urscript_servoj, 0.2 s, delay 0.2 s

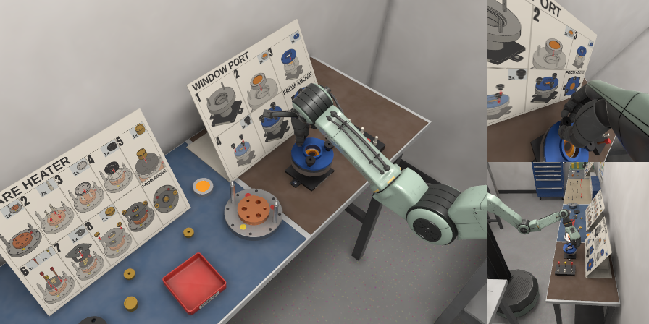R joints -17 34 80 -31 -94 52, 744 104 995, 0 0 -100, 74 -68 0, 16, tips 20 38 148, 30 73 149, 8 74 149, -13 51 68. Torso joints 716. Camera 90 686 1899, 55 -34 -76, -53 -85 0
servoj([-0.2991, 0.6013, 1.4013, -0.5497, -1.6328, 0.9016])
rq_move(219)
set_thumb([0.020, 0.038, 0.148])
set_index([0.030, 0.073, 0.149])
set_middle([0.008, 0.074, 0.149])
set_ring([-0.013, 0.051, 0.068])
set_torso([0.716])

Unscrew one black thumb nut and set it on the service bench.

servoj([-0.1819, 0.5106, 1.5633, -0.1853, -1.4542, 0.2740])
rq_move(251)
set_thumb([0.021, 0.053, 0.143])
set_index([0.029, 0.065, 0.147])
set_middle([0.007, 0.067, 0.146])
set_ring([-0.014, 0.052, 0.067])
